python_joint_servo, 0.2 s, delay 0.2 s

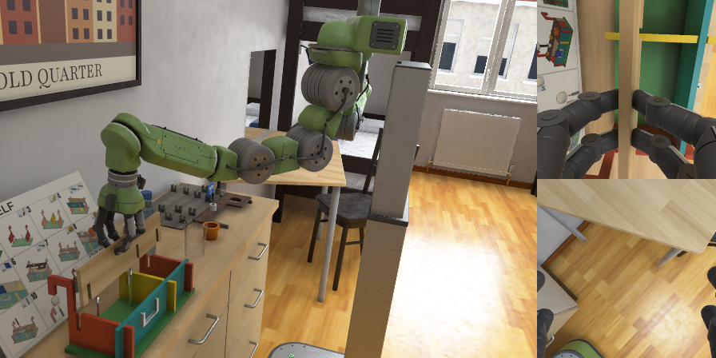R joints 91 -5 81 36 59 -116 88, 161 -721 225, 34 -28 -90, -71 -71 -5, 126, tips 18 -74 147, 18 74 147, -18 74 147, -18 -74 147. L joints 48 17 55 39 57 -138 6, 448 581 192, 9 -1 -100, -100 -1 -9, 2, tips 19 9 145, 18 -9 145, -18 -9 145, -18 9 146. Torso joints 767. Base. Camera -92 1393 686, 24 -92 -32, -96 -28 9
right.servo_j([1.586, -0.091, 1.411, 0.627, 1.028, -2.018, 1.534])
right.gripper.move(0.126)
right.move_thumb(0.018, -0.074, 0.147)
right.move_index(0.018, 0.074, 0.147)
right.move_middle(-0.018, 0.074, 0.147)
right.move_ring(-0.018, -0.074, 0.147)
left.servo_j([0.843, 0.297, 0.955, 0.685, 0.997, -2.413, 0.113])
left.gripper.move(0.002)
left.move_thumb(0.019, 0.009, 0.145)
left.move_index(0.018, -0.009, 0.145)
left.move_middle(-0.018, -0.009, 0.145)
left.move_ring(-0.018, 0.009, 0.146)
torso.move(0.767)
base.move(0.000, 0.000, 0.000)

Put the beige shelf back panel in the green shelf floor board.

left.servo_j([0.850, 0.287, 0.869, 0.754, 0.946, -2.270, 0.008])
left.gripper.move(0.000)
left.move_thumb(0.019, -0.027, 0.118)
left.move_index(0.018, 0.040, 0.100)
left.move_middle(-0.018, 0.038, 0.105)
left.move_ring(-0.018, -0.041, 0.098)
